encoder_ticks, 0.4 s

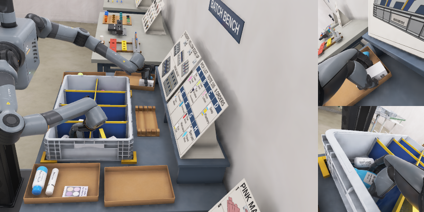R joints 16 68 -38 121 99 -83 -74, 338 -220 40, -15 -10 -98, -51 86 -1, 55, tips 17 9 124, 27 81 125, 6 80 125, -15 79 121. L joints 53 49 -69 65 37 -72 119, 707 392 50, 18 -5 -98, -26 -97 0, 31, tips 17 -22 124, 26 -70 125, 6 -69 125, -14 -68 121. Torso joints 645. Base. Camera 513 -1372 972, 14 84 -52, 99 -11 9
2235,2817,1616,3428,3175,1101,1208,55,17,9,124,27,81,125,6,80,125,-15,79,121,2649,2600,1263,2791,2466,1226,3405,31,17,-22,124,26,-70,125,6,-69,125,-14,-68,121,645,0,0,2048

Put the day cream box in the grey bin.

2233,2945,1755,3519,3345,1092,1269,73,17,1,124,28,90,125,6,91,125,-17,91,121,2658,2629,1282,2838,2476,1191,3395,13,20,-50,115,25,-56,121,6,-65,122,-14,-65,120,645,0,0,2048
